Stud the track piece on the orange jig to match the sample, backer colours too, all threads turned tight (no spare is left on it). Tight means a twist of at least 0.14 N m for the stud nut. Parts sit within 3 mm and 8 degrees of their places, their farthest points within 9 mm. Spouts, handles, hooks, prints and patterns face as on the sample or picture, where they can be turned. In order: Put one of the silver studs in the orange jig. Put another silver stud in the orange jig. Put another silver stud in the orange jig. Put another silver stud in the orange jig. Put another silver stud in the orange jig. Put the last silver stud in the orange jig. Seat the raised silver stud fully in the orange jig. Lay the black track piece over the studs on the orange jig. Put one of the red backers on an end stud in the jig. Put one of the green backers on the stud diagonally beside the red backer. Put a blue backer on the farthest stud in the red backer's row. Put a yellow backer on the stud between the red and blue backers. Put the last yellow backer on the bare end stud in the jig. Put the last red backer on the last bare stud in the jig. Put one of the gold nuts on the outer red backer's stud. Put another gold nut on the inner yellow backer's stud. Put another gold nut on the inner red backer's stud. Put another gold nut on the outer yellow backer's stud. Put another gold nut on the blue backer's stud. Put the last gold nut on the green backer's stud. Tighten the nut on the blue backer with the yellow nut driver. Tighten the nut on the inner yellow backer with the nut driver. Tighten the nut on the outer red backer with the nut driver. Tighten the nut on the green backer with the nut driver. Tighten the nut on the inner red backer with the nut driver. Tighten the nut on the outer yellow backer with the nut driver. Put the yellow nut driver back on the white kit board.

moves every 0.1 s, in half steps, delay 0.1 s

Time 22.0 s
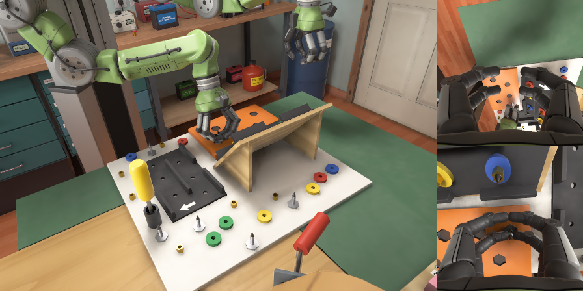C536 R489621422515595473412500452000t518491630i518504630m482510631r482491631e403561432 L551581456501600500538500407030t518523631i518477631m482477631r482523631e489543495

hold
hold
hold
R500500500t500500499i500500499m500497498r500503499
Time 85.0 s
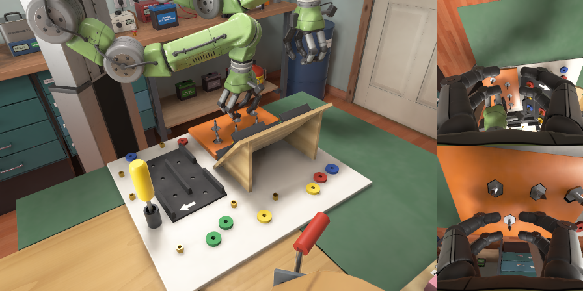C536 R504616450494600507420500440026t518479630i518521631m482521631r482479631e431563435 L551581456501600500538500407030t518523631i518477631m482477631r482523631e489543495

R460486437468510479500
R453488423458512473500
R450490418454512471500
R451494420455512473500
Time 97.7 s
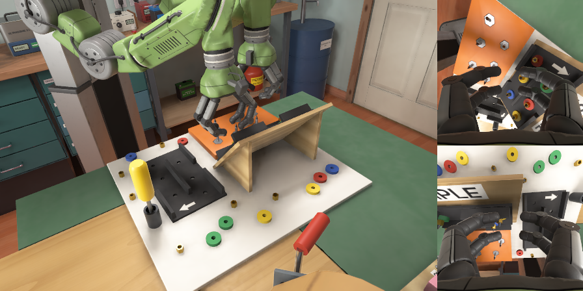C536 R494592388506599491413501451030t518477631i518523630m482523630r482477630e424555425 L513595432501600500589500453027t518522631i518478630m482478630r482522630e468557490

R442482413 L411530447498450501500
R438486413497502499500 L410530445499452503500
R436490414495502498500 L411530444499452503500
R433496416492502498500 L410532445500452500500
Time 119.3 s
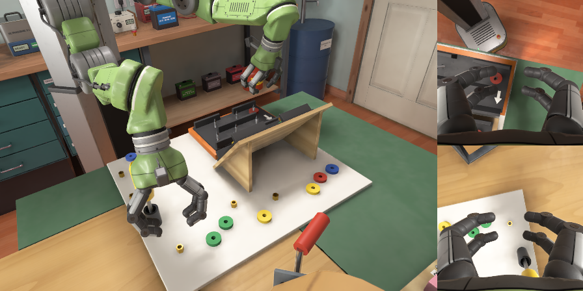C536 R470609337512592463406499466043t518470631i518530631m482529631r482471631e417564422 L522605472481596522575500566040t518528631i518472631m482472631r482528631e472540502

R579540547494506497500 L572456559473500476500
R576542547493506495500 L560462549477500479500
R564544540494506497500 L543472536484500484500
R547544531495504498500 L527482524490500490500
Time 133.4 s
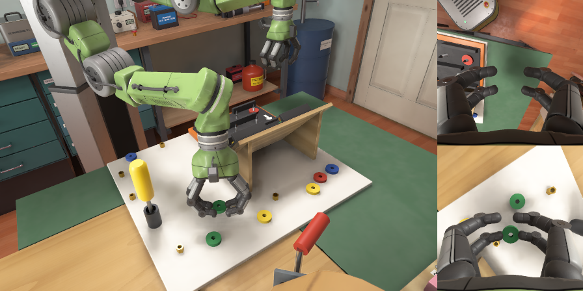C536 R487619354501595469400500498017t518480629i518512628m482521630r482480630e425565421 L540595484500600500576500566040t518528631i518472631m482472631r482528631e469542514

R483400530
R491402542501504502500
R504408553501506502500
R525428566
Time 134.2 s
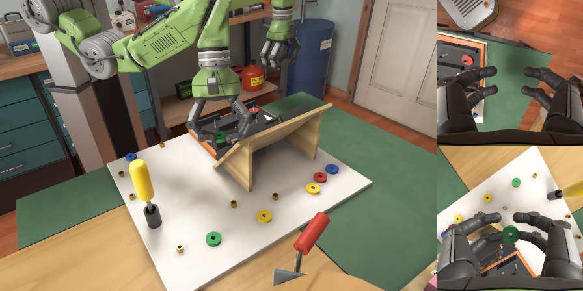C536 R491588375499595468400500501016t518480629i518512628m482521630r482480630e426555425 L540595484500600500576500566040t518528631i518472631m482472631r482528631e469542514

R541516598500492500500
R539522599500492500500
R540526597502490499500
R539530595502488499500
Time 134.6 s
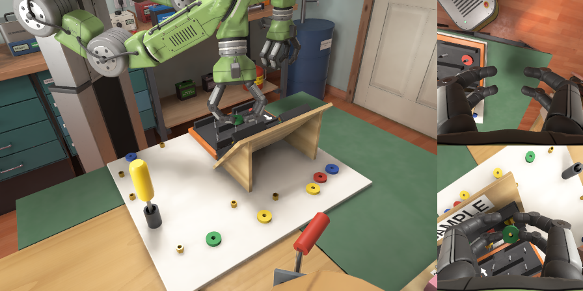C536 R501591396501595468400500496016t518480629i518512628m482521630r482480630e428556429 L540595484500600500576500566040t518528631i518472631m482472631r482528631e469542514

R539532595502486499500
R539532595502482499500
R538532596502480499500
R535536595502478499500
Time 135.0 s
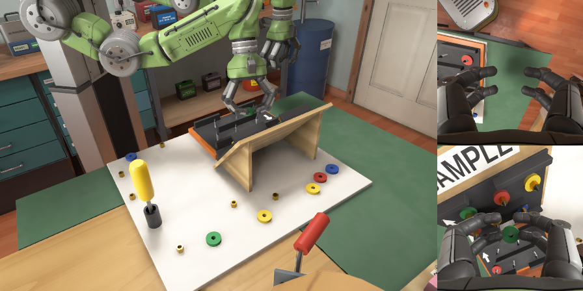C536 R510598416504595468401500486016t518480629i518512628m482521630r482480630e433558433 L540595484500600500576500566040t518528631i518472631m482472631r482528631e469542514

R530540591502474499500
R525544578502476499500
R518546561503480498500
R510540534503488498500
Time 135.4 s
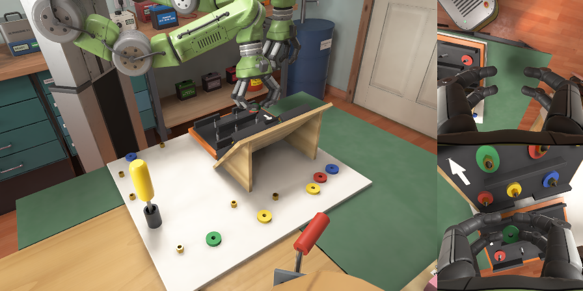C536 R517607434509595469405499470016t518480629i518512628m482521630r482480630e437560438 L540595485500600500576500566040t518528631i518472631m482472631r482528631e469542514

R502530512502494499500
R498516501
R497506499
hold
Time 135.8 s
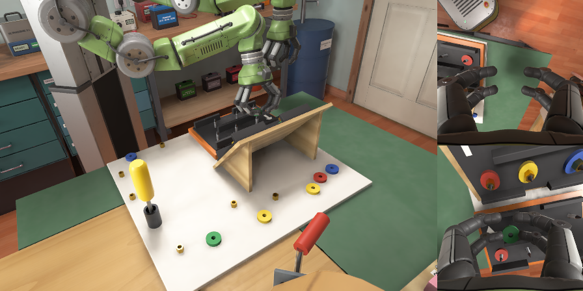C536 R518613439510595471406499465016t518480629i518512628m482521630r482480630e437562439 L540595485500600500576500566040t518528631i518472631m482472631r482528631e469542514

R497500499
hold
hold
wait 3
R500506500
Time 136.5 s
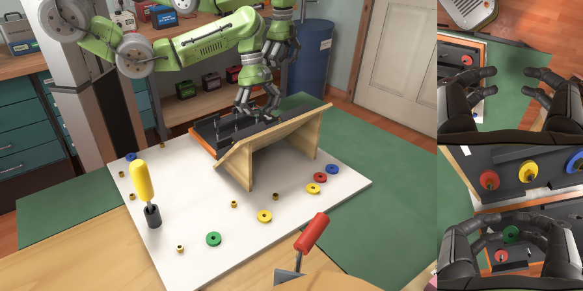C536 R518614439511595471406500465016t518480629i518512628m482521630r482480630e437562439 L540595485500600500576500566040t518528631i518472631m482472631r482528631e469542514

R500514500
R500518500
R498520501
R497520499
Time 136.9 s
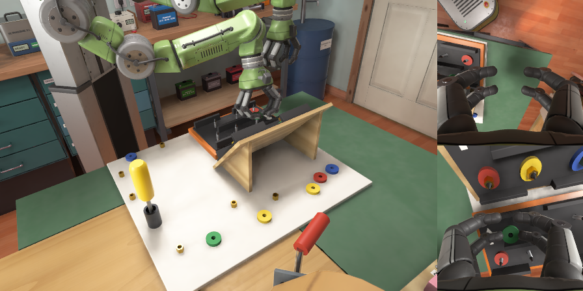C536 R519617439511595471406500465016t518480629i518512628m482521630r482480630e437563439 L540595485500600500576500566040t518528631i518472631m482472631r482528631e469542514

R497520499
R497518499
R498516501
R498508501
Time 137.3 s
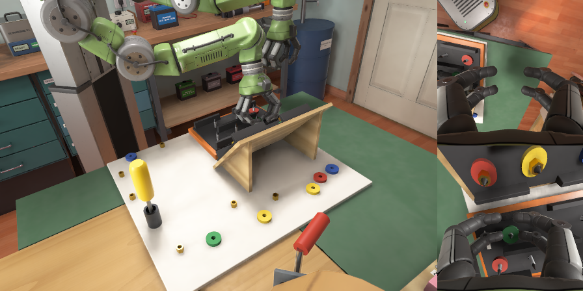C536 R518621439511595471406500465016t518480629i518512628m482521631r482480630e437564439 L540595485500600500576500566040t518528631i518472631m482472631r482528631e469542514

hold
hold
Rt500498502i500502501m500494498r500505498
R497502499t500495503i500508502m500500499r500499499
R497500499t500491503i500515503m500506500r500493500
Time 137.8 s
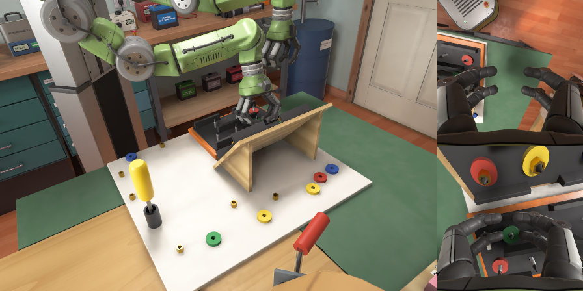C536 R519621439511595471406500465016t518481628i518512628m482521631r482480630e437564439 L540595485500600500576500566040t518528631i518472631m482472631r482528631e469542514

R497498499t500490503i500516503m500508500r500491501
R497486499t500490503i500515502m500508500r500491500
R497472499t500492502i500512502m500504500r500495500
R495456498t500496501i500505501r500498500
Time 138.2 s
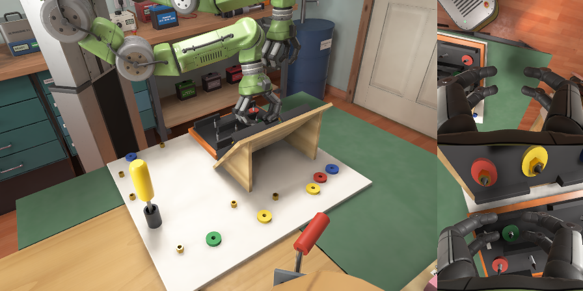C536 R518620439511595471406500465039t518472630i518527630m482528631r482472631e437564439 L540595485500600500576500566040t518528631i518472631m482472631r482528631e469542514

R482452496t500501500i500500501
R455464489497500499500i500498500
R429482480t500502499
R408500476495500498500
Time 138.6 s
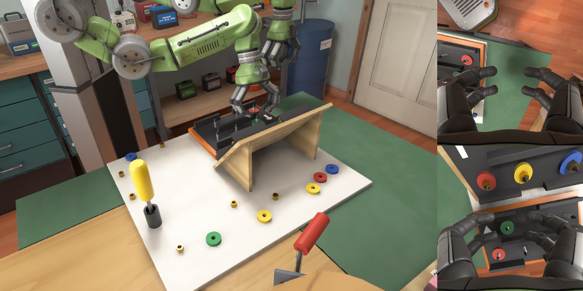C536 R515612438511595471407500464045t518469631i518531631m482530631r482470631e433563438 L540595485500600500576500566040t518528631i518472631m482472631r482528631e469542514

R398508472
R392510471495500498500
R395510472495500498500
R395512472494500501500
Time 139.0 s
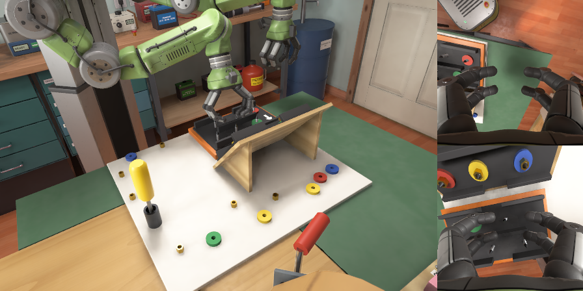C536 R495612433513594468407501464044t518470630i518530631m482530631r482470631e413565433 L540595485500600500576500566040t518528631i518472631m482472631r482528631e469542514

R395512472494500501500
R395510472
R395512472495502498500
R394514474495502498500e401478459
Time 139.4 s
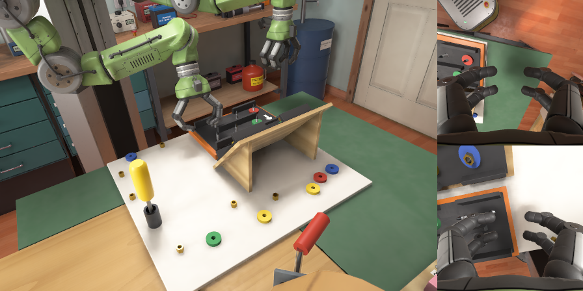C536 R473614427514593465407500464044t518470630i518530631m482530631r482470631e391563426 L540595485500600500576500566040t518528631i518472631m482472631r482528631e469542514

R394514474495500498500
R395514472496500500500
R395514472496500500500
R396514473495500498500
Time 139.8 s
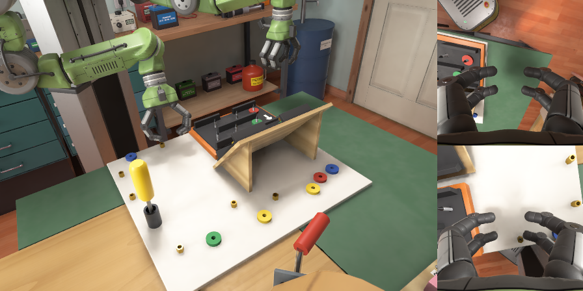C536 R451617421515591462407501464044t518470630i518530631m482530631r482470631e370557416 L540595484500600500575500566040t518528631i518472631m482472631r482528631e469543514

R400512476495500498500
R419516479496500500500
R440520483
R456522490498500501500
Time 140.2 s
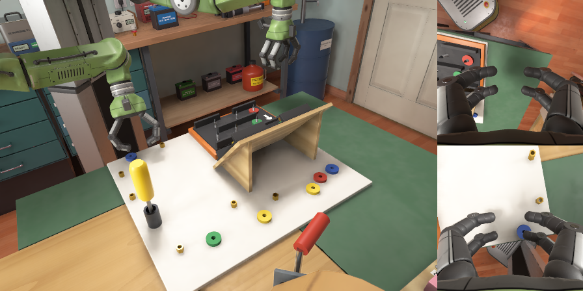C536 R431620415517590459407501464044t518470630i518530631m482530631r482470631e364546392 L540595484500600500576500566040t518528631i518472631m482472631r482528631e469543514

R475524496
R488522500498502501500
R493514504
R496506505500500500500
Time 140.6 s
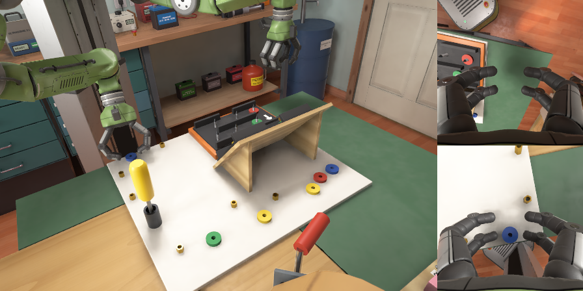C536 R425625413516589458407500464044t518470630i518530631m482530631r482470631e379545376 L540595484500600500576500566040t518528631i518472631m482472631r482528631e469543514

hold
hold
hold
hold
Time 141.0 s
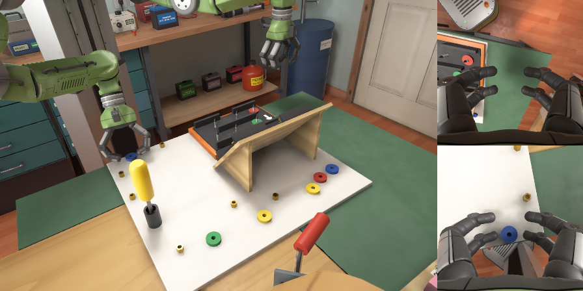C536 R425626413516589458407500464044t518470630i518530631m482530631r482470631e379545376 L540595484500600500576500566040t518528631i518472631m482472631r482528631e469543514

hold
Re501516497
R500500504
Re501518497
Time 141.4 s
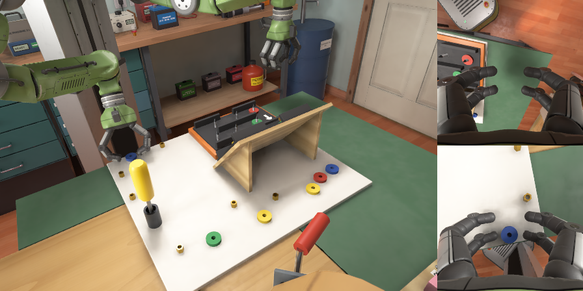C536 R425626413516589458407500464044t518470630i518530631m482530631r482470631e379545376 L540595484500600500576500566040t518528631i518472631m482472631r482528631e469543514

Re504514495
Re503512494
Re504510495
hold
hold
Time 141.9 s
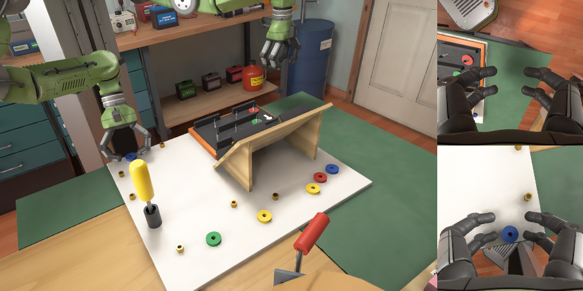C536 R425626414516589458407500464044t518470630i518530631m482530631r482470631e379546377 L540595484500600500576500566040t518528631i518472631m482472631r482528631e469543514

R499504503t500504500i500496500m500496500r500504500
R499512503t500510500i500490500m500490500r500510500
R499512503t500512500i500488500m500488500r500512500
R499508503t500509500i500487500m500488500r500512500
Rt500506500i500494499m500499500r500501500
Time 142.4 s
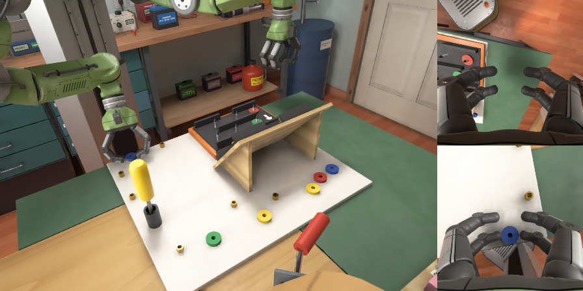C536 R425628414516589458407500464028t518479630i518523631m482522631r482477631e379547377 L540595484500600500576500566040t518528631i518472631m482472631r482528631e469543514

R498506501t500502500m500499499r500501499
R498506501498500501500t500494499i500498498m500496498r500505498
Rt500495498i500496497m500492497r500508497
Rm500492498r500508498e504510495
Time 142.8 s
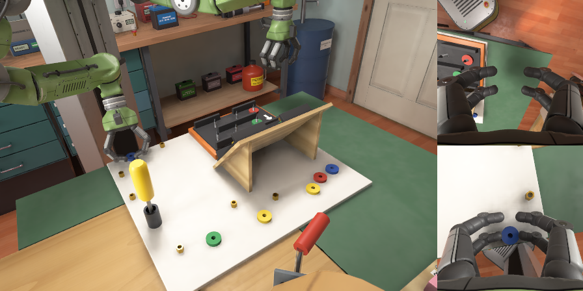C536 R425628414516589458407500464017t518483630i518516630m482522630r482478630e378547377 L540595484500600500576500566040t518528631i518472631m482472631r482528631e469543514

hold
hold
Ri500499500
R498498501
R498494501
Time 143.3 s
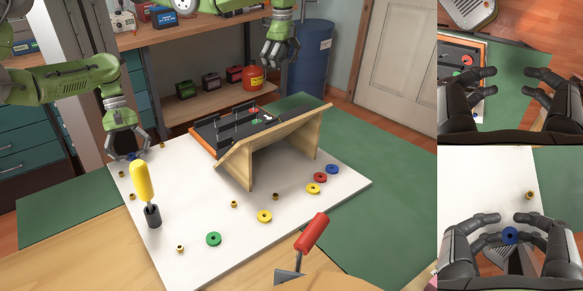C536 R425628414516589458407500464017t518479629i518512628m482520630r482478630e378548377 L540595484500600500576500566040t518528631i518472631m482472631r482528631e469543514

R498486501
R498482501
R499486503
hold
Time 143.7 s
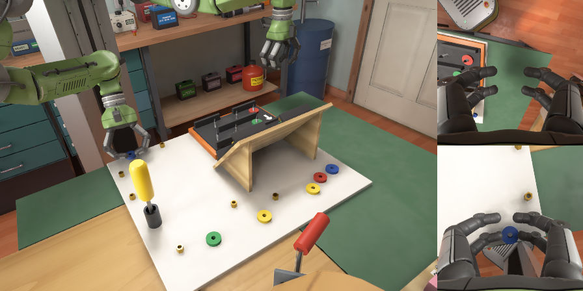C536 R425626414516589458407500464017t518479629i518512628m482520630r482479631e379547377 L540595484500600500576500566040t518528631i518472631m482472631r482528631e469543514

hold
hold
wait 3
R504486503
R512474505
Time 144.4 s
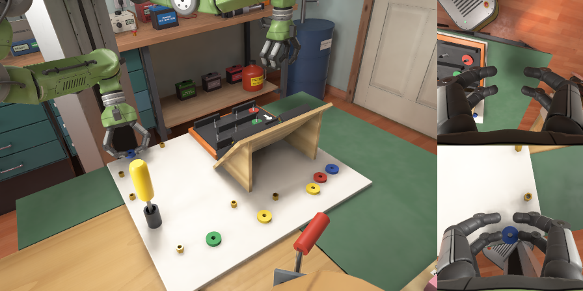C536 R425625414516589458407500464017t518479629i518512628m482520630r482479631e379547377 L540595484500600500576500566040t518528631i518472631m482472631r482528631e469543514

R535476513
R556486519500498500500
R576484529499498498500
R590476539
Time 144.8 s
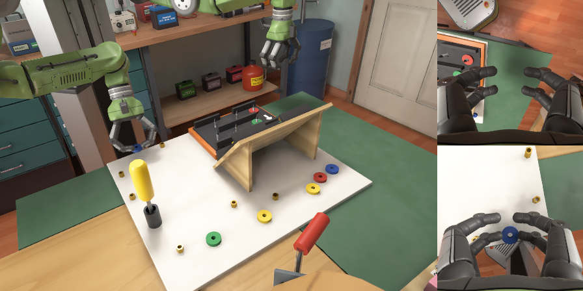C536 R432621416516589458407499464017t518479629i518512628m482520630r482479631e365550393 L540595484500600500576500566040t518528631i518472631m482472631r482528631e469543514

R601472545
R601470546500502500500
R599474546
R601478545
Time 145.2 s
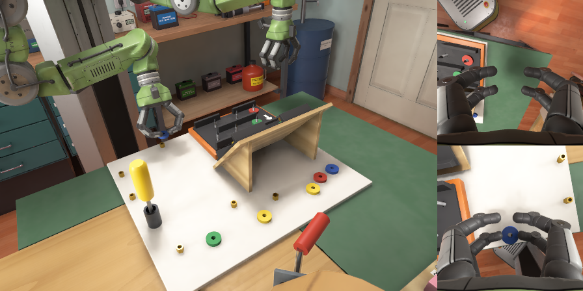C536 R452616424516589458407500464017t518479629i518512628m482520630r482479631e376563412 L540595485500600500576500566040t518528631i518472631m482472631r482528631e469543514

R601480545
R601478545
R593482540
R580488533
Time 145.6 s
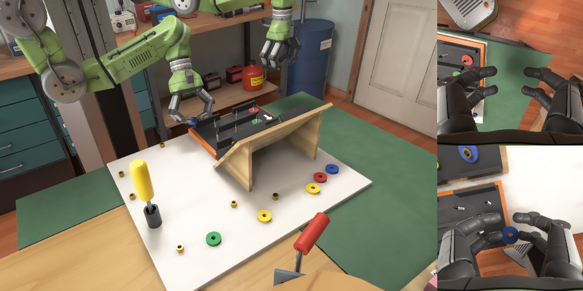C536 R473612433515589457407499464017t518479629i518512628m482520630r482479631e397569425 L540595484500600500576500566040t518528631i518472631m482472631r482528631e469543514

R555500524
R527512512
R507516505
R498510501
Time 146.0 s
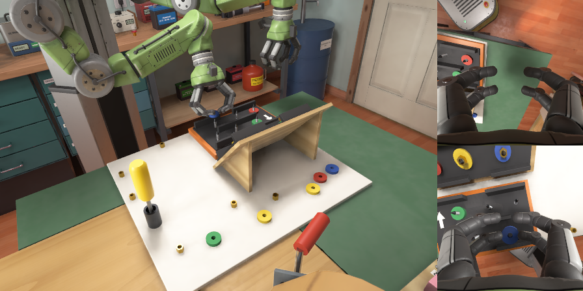C536 R486612439515589457407499464017t518479629i518512628m482520630r482479631e409571432 L540595485500600500576500566040t518528631i518472631m482472631r482528631e469543514

hold
hold
hold
hold
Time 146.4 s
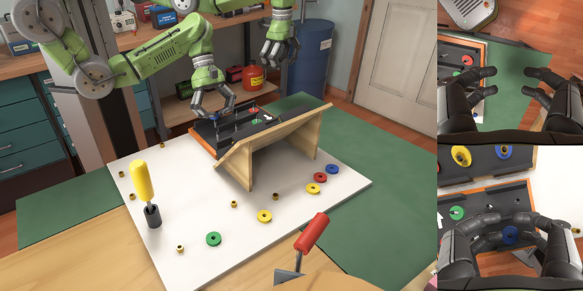C536 R486613439516589457407500464017t518479629i518512628m482520630r482479631e409571432 L540595485500600500576500566040t518528631i518472631m482472631r482528631e469543514

hold
hold
R497500499
hold
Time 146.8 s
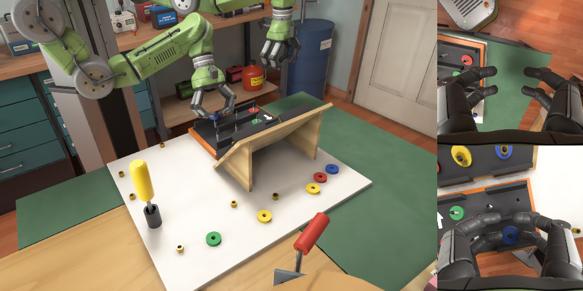C536 R486613439516589457407500464017t518479629i518512628m482520630r482479631e408571432 L540595485500600500576500566040t518528631i518472631m482472631r482528631e469543514

R497498499
hold
hold
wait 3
R498510501
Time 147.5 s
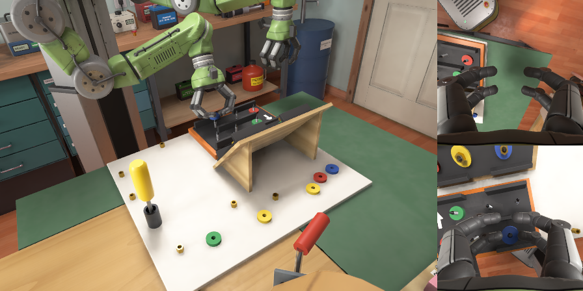C536 R486613439516589458407500464017t518479629i518512628m482520630r482479631e408571431 L540595485500600500576500566040t518528631i518472631m482472631r482528631e469543514

R498520501
R498524501
R499524498
R500524500
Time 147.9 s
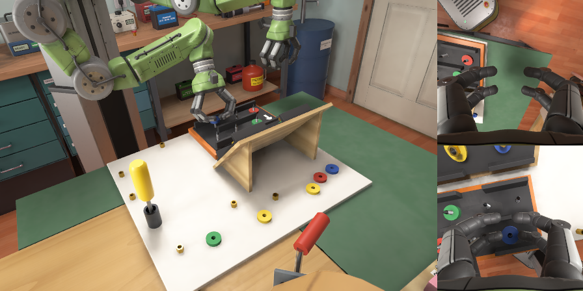C536 R486617439516589457407499464017t518479629i518512628m482520630r482479631e408572431 L540595485500600500576500566040t518528631i518472631m482472631r482528631e469543514

R497522499
hold
hold
R498500501
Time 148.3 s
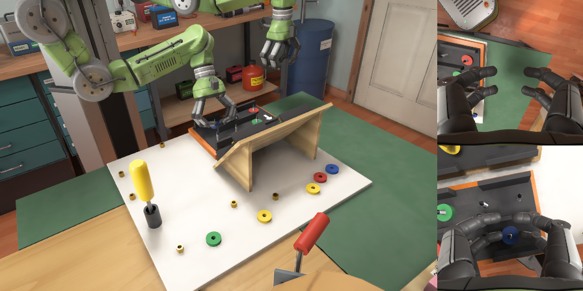C536 R486621438516589457407500464017t518479629i518512628m482520630r482479631e408573431 L540595485500600500576500566040t518528631i518472631m482472631r482528631e469543514

R498500501
hold
hold
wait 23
R497498499
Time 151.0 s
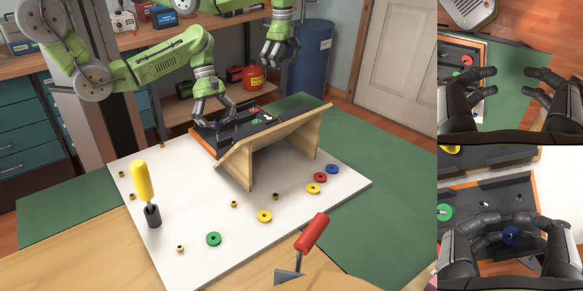C536 R486621439516589458407500464017t518479629i518512628m482520630r482479631e408573431 L540595485500600500576500566040t518528631i518472631m482472631r482528631e469543514

R497496499t500499501i500503501m500496498r500505498
Rt500495501i500510502m500502499r500499499
R497494499t500492502i500516503m500508500r500493500
R497482499i500515502m500509500r500492500
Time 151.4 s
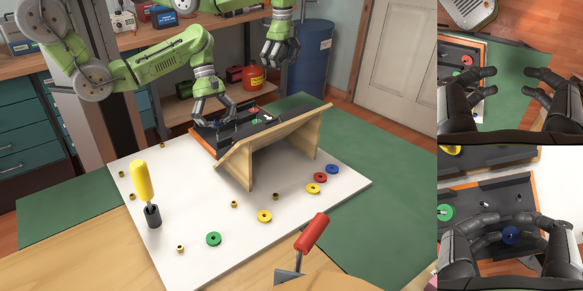C536 R486620438516589458407500464025t518476629i518517629m482522630r482478630e407573431 L540595485500600500576500566040t518528631i518472631m482472631r482528631e469543514

R497466499t500496501
R501450493
R506440483503498501500
R516442455509496504500
